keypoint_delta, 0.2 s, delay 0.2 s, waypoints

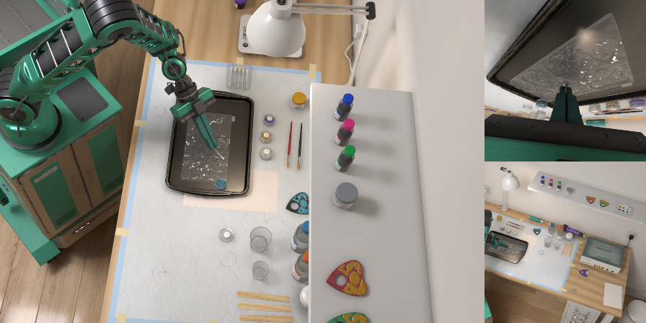R 24 1605 928, 43 75 -50, 75 1 66, 2. Camera 2385, 6 88 48, 100 -7 0

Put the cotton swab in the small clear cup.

R499492498506500504499499498
